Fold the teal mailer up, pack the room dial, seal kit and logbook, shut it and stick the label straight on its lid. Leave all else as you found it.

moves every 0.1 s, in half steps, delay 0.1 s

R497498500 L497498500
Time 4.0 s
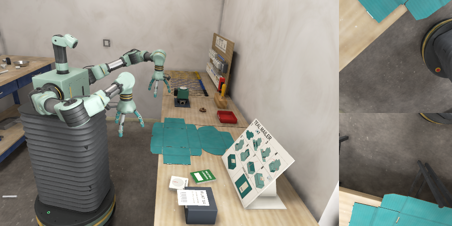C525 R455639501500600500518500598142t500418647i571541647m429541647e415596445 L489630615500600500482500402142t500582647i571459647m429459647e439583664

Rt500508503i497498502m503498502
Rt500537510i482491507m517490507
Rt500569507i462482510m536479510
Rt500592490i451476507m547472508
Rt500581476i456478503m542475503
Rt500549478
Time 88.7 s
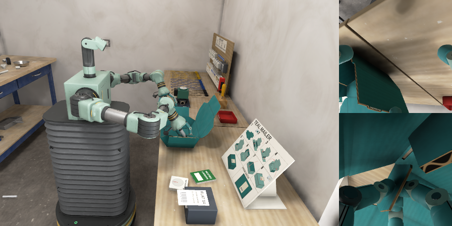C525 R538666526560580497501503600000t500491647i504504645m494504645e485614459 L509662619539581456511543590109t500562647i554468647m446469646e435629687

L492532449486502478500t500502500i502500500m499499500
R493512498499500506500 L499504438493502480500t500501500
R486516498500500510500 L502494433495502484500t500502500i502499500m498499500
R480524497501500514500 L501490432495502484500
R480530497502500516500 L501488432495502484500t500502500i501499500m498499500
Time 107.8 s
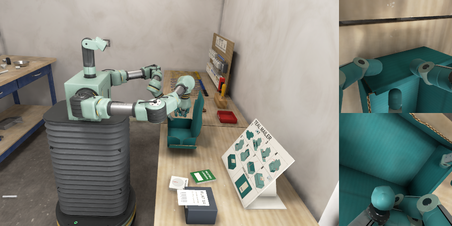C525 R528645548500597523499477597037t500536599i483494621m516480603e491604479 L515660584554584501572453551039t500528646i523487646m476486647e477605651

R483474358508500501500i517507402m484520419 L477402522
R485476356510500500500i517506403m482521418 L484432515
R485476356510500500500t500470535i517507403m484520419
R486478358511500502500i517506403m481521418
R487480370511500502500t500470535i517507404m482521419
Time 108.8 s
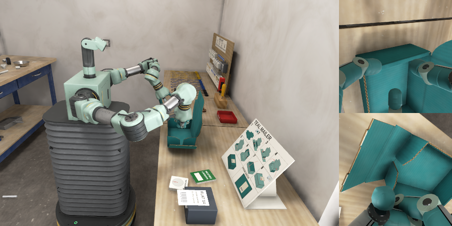C525 R524638503500594534499466594036t500535597i483494621m516481603e473604440 L512645587554584501572453551039t500528646i524486647m476486647e473594656

Rt500470534i518507406m477521420
Rt500470535i519506406m479520420
Ri513502409m480520421
Rt500462541i498494425m497508437 L498498501
Rt500431552i486487465m507500476
Rt500403552i504498509m489508524
Rt500391548i547524536m443534551
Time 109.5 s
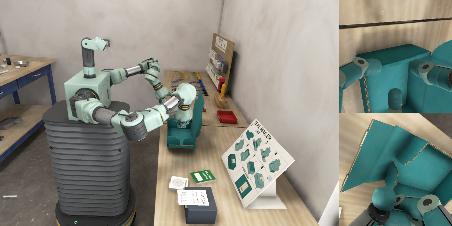C525 R524638503499594534499466594036t500536602i483494623m515481605e473604440 L512645587554584501572453551039t500528646i524486647m476486647e473594656

Rt500386539i587547523m410558539
Ri570544512m422557521
Rt500456496i545529495m457534498
Rt500487497m482516493
Ri510507496m494508497 Lt500499500
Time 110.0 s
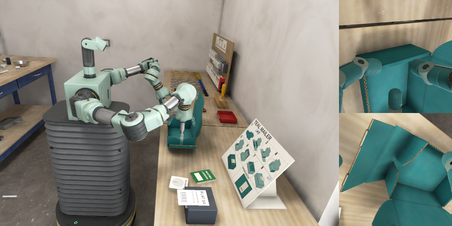C525 R524638503499594534499466594135t500425646i564535651m430534649e473604440 L512645587554584501572453551039t500528646i524486647m476486647e473594656

Lt500493501i498501502m502502502
Rt500498500m500502500 Lt500472500i494501506m504503506
Ri503503497m501501500 Lt500453492i492501507m507505508
Rt500499501m500501500 Lt500449484i491501506m504503507
Rt500498500m499501499 Lt500463483i492502503m506504503
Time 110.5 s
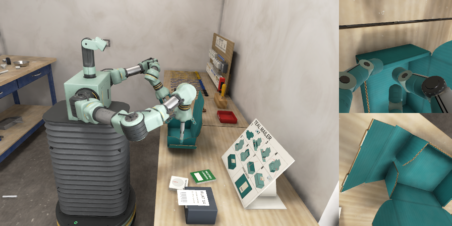C525 R524638503499594534499466594142t500419646i572541648m427541647e473604440 L512645587554584501572453551020t500495645i520486653m478488654e473594656

Rt500499500m498502498
Lt500496498i494503499m506504499
Lt500503502i472517485m533520481
Lt500513505i448535427m555532422
Ri504502497m496503497 Lt500522505i470520379m529515375
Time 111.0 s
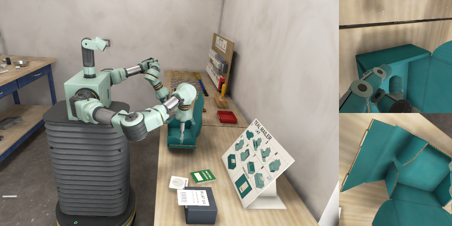C525 R524638503499594534499466594142t500418646i569540649m430540649e473604440 L512645587554584501572453551011t500470633i504495651m495501650e473594656

Ri504502497m496503497 Lt500527503i504501376m496488382
Ri505502497m496503497 Lt500531510i506491390m487475403
Ri505503496 Lt500532518i511490398m487478416
Ri505503496 Lt500529525m484477416
Ri505503496m496503496 Lm485477417
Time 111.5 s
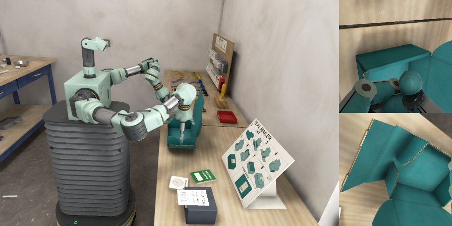C525 R524638503499594534499466594142t500418646i569540649m430540649e473604440 L512645587554584501572453551036t500466603i485509624m515522605e473594656

R497498500500498497500t500506500i497498497m503499497 L502500499498494501500t500531532i513491401m485478417
R496504491502490493500t500513501i490494498m510495498 L514510495492476513500t500532533m482477416
R496512481506482491500t500513500 L527520490485454524500t500531532m484477417
R495520474506476488500t500510500i492495499m508495499 L536530485481440532500t500531533m484478417
R497522472506474488500t500506499i491495499m509495499 L541532482480434533500t500531532i513491402m481477416
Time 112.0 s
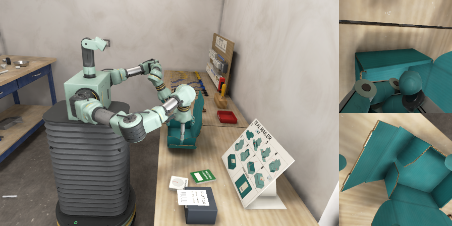C525 R523639501501593536492464593124t500431647i561535647m439536647e472605438 L514648586547588505566462565036t500466602i485509624m515522605e475595653

R497520472505474486500t500504500i491495500m509494500 L542534483479432536500t500531533i514491402
R495520474506474485500t500504500i490494500m510494500 L542532486479432536500t500531532m483479418
R495518474506474485500t500506500i489494500m510494500 L540532487479432536500i514491403m482479418
R495520474506472485500t500507500i490494500m510494500 L540534487478432534500t500532532m479478417
R495520474505472486500t500508500i490494500m510494500 L540534487478432534500t500531531m481479418
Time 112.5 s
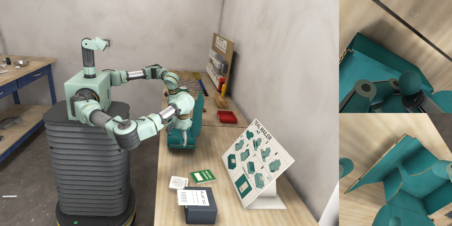C525 R523644495503591540471462588097t500439646i547527647m453527647e467609433 L523655582518598507533487594036t500466602i485509624m515521605e482603643

R495520474506474488500t500508500i496498500m509495500 L539534488481436532500
R495520474508474487500t500508500i496498500m504498500 L525534494487456522500t500531532i515491404m478478417
R495520474508474487500t500509500i496498500m503498500 L509534496t500528529m480479418
R494520472506474485500t500509500 L500532497t500527529i516492405m477478418
R494520472505474486500t500503500i494497499m507496499 L497532500t500529530m479478418
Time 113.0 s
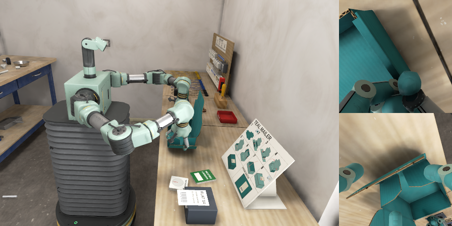C525 R523649490503589545450462578076t500452646i539523647m461522647e462613428 L528663580499600500500500600036t500466600i484508623m515521605e485611635

R495520474505474486500t500510498i484491496m516491496 L497532500t500530533m479480419
R498520474506474485500t500503500i496498500m504498500 L498536501t500531534i516493406m478478418
R499522476506474485500t500502500i504502501m496502501 Li517493405m481478418
R501522474508474487500m491505502 Li516493405m482480419
R501524474506474488500i506503501 Lt500529535i516493404m481478418
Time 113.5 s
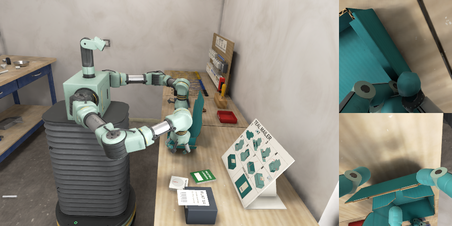C525 R522653484503587550433465565063t500458646i533520646m467519646e458616425 L528665580502600499500501600036t500466597i483508621m516521604e485613635

R501524474506474488500 Lt500529535i515493404m483478418
R499524476505474486500 Li515493403m484480419
R499524476505474486500 Lm482478418
R499522476505474486500 Lt500529536m485479419
R500528480509478488500 Lt500529535m483478417
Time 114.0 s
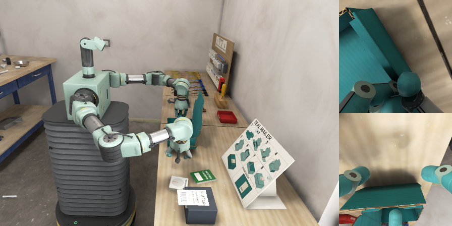C525 R521659478501584554418470549069t500458646i537521647m463521647e456618423 L528665579502600499499501600037t500466598i483508621m516521604e485613635

R500554493517486492500 Lt500530536m485478418
R501572512522492496500 Lt500530535i514493402m486479418
R502550536519498498500 Lm484478417
R502508556510500497500 Lt500529535m486478418
R501474572504500495500 L498534504t500529533m486479418
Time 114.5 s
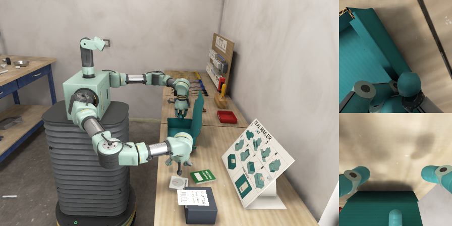C525 R521669479500577564413469538069t500458646i537521647m463521647e454625423 L528665579502600499499501600037t500465599i483508621m516521604e485613635

R499462576 Lt500528533m484478417
R502464579494500495500 Lt500530533m486478418
R500470580489502496500 Lt500530534m487479418
R502478583481502494500 Lt500533535m484478417
R501484584478502494500 Lm487479418
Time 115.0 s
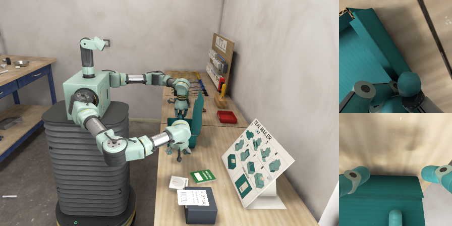C525 R522662495503579561412473539069t500458646i537521647m463521647e458625426 L528665579502600499499501600037t500465600i483508621m516521604e485613635

R501490584481500492500 Lm484477417
R501494582493500490500 Lm486478418
R502496576504500489500 Lt500530535m487479418
R503498570513498488500 Lt500529535m484477417
R502502566509498486500 Lm486478418
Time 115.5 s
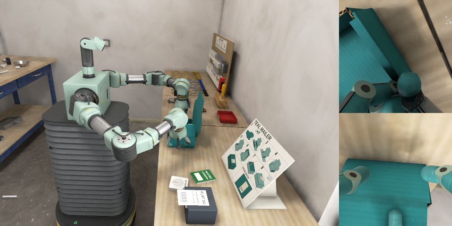C525 R522661511509583555411482542069t500458646i537521647m463521647e465624432 L528665579502600499499501600037t500466598i483508621m515521604e485613635

R501506562500500483500t500501500i498499499m500500501 Lm486479418
R499514558482504479500i498499500m494502502 Lm484478417
R496520555465508476500t500504500i496498500m494503503 Lm486478418
R494526542452512473500t500503500i496498500m498501502 Lm487479418
R493528528446516471500t500507499i491495498m511495498 Lm484478417
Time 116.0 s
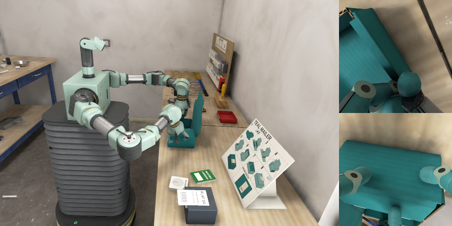C525 R522663523522585548410498544063t500460646i535520647m467518646e469625437 L528665579502600499499501600037t500465599i483508621m515521604e485613635

R492532513445520466500t500507498i490494497m514493497 Lm487479418
R492536506446522465500t500503500i496498499m508496499 Lm484477417
R492542503452524463500 Lt500531535m486478418
R493546500459522466500 Lt500529533m487479418
R496534501474514475500t500504500i496499500m507498500e529484548 Lt500532536m484477417
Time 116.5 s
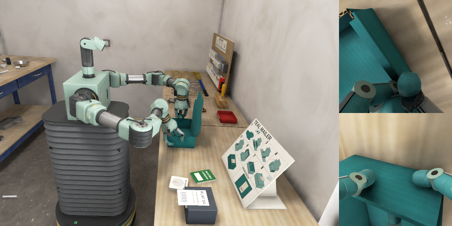C525 R521670524547588510421537550048t500465646i528516645m474513645e479618448 L528665579502600499500501600037t500465600i483508621m516521604e485613635

R499518498m507498499 Lt500529533m486478418
R500506497t500505499i495497499m508497499 Lt500532536m486479418
R500504497t500506499i494496499m509497498e501490502 Lt500529532m484478417
R500504497t500506498i493496498m510496497e501484502 Lm486478418
R500504497t500506499i492496498m511496497e501482502 Lm487479418
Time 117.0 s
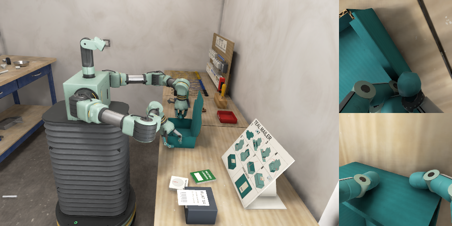C525 R520673524555584501427547550037t500471645i524513645m478511645e482615454 L528665579502600499500501600037t500465600i483508621m516521604e485613635

R501504494t500506499i492496498m512494496 Lt500532536m484478417
R501504494t500506498i491497497m514494495 Lm487479418
R501506494t500506498m516494494 Lm484477417
R501506494498502501500t500506498i491497497m516493494 Lm486478418
Rt500507498i491497496m517493493 Lt500532537m487479418
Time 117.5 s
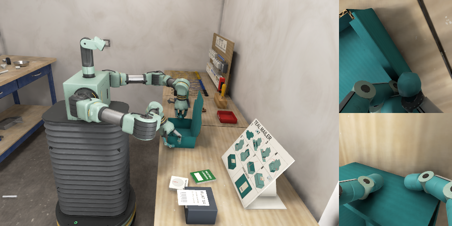C525 R520673523555583501427547550031t500475644i519509644m478510645e482613454 L528665579502600499500501600037t500465598i483508621m515521603e485613635

Ri490496496m518493493 Lt500532536m484478417
Rt500507497i490496495m519492492 Lt500532537m486478418
Rt500508496i489497495m520492491 Lt500532536m486479418
Rt500509496i489497495m521491491 Lm484478417
Ri489497495m522491490 Lt500533536m486478418
Rt500509496i488497494m523490489 Lm487479418
Rt500510496i487496494 Lt500529533m484478417
Rt500511495i487496493m525489487 Lt500534535m487479419
Rt500512495i486496493m526488487 Lt500529533m484477417
Ri486497493m527488486 Lt500533535m486478418
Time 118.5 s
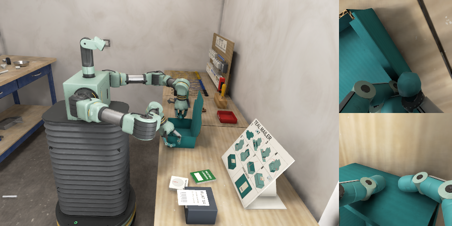C525 R520674523555583501428548550025t500478644i515504641m478510645e482613454 L528665579502600499500501600037t500465599i483508621m516521603e485613635

Rt500513494i486497492m527487485 Lt500530534m487479418
Ri485497492m528487484 Lm484478417
Rm529486484 Lt500531533m486478418
Lt500532535m486479418
Lt500532537m484478417
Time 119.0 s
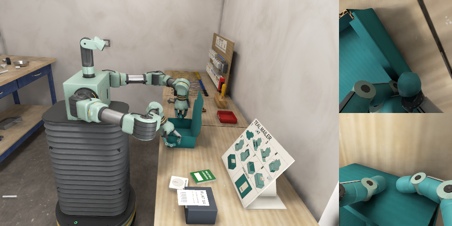C525 R520674523555583501428547550022t500480643i513502640m478509645e482613454 L528665579502600499500501600037t500465598i483508621m516521603e485613635

Lt500532537m486478418
Rt500512494m528487484 Lm487479419
Lm484478418
Lm487479419
Lm484478418
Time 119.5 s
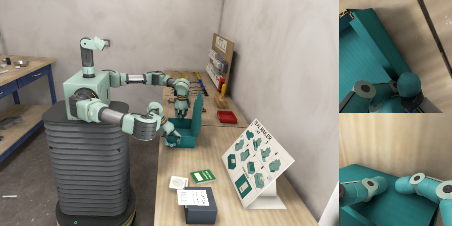C525 R520674523555583501428548550018t500481643i512502640m481508644e482613454 L528665579502600499500501600037t500465599i483508621m515521603e485613635

Rm524489486 Lm486478418
Rt500514495i485496493m525488486 Lm487479419
Rm523490487 Lt500533535m484478418
Ri486496493m521491488 Lm486478418
Rt500512495i486497493m523489487 Lt500533536m486479419
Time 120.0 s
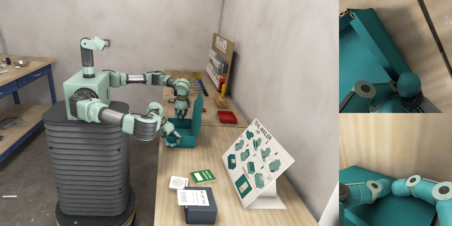C525 R520674522555584500428548550007t500486642i508499639m488504643e482613454 L528665579502600499500501600037t500465599i483508621m516521603e485613635

Rt500512494m523489486 L498530504t500533536m484478418
L498520504t500529533m486478418
Rt500512493m523489484 L498506504t500534535m487479419
L500486503t500530532m484478418
L500466493500500503500t500529532m487479419
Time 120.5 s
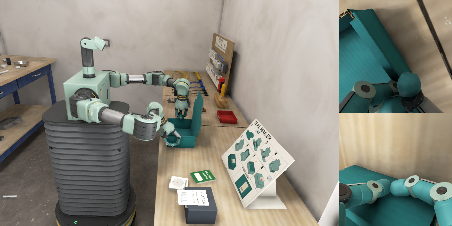C525 R520674522555584500428547550006t500487642i507498639m488505643e482613454 L528665580501600500500500600037t500464600i483508621m516521603e485613635

L503450458493500500500m484478418
L503446420487500500500m486478418
L505456394483500500500i514493402m486479419
Ri487499493m523487485 L506468381483500500500t500530535m484478418
L506478378480500500500m486478418
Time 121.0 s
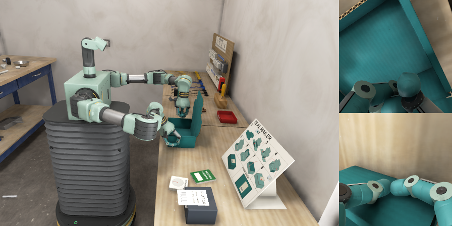C525 R521674523555584500428547550006t500487642i507498639m488505643e482613454 L530657567500600493500507600036t500466598i483508621m515521603e488609628

L505488376480500500500m486479419
L506498378480500500500m484478418
L509506378482500499500t500530535m485478419
L513516380480500497500i514493403m485480419
L516522388480502497500t500530534i515493403m482478418
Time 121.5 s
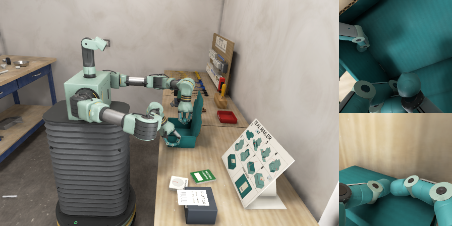C525 R521674523555584500428547550006t500487642i507498639m488505644e482613454 L532656540499598480499520598037t500465598i483508621m515521603e491611609

Rm523486484 L516528405482500499500t500530535m484479419
L516524428484500499500t500530534i515493404m481478418
L510516457m483478419
L504506482t500529533m483480420
R498502501 Lt500532535i515493405m480478419
